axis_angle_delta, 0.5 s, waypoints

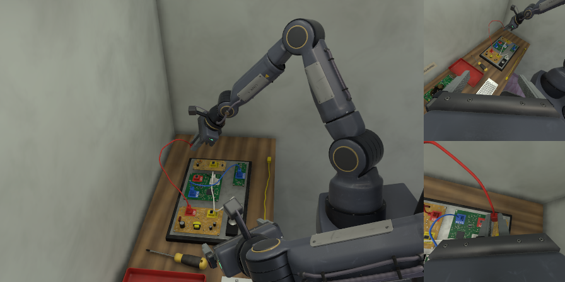R 480 -530 947, 54 -20 -82, -2 -97 23, 14. L 429 62 1166, 14 -78 -61, -96 -27 13, 110. Base. Camera 496 543 1778, -6 -79 -61, -99 12 -5

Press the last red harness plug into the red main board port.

right position: -0.4 2.1 -5.6; rotation: 0.38 -0.81 -0.44 21.7; gripper: 0.0
left position: 0.0 0.0 0.0
base: 0.0 0.0 0.0
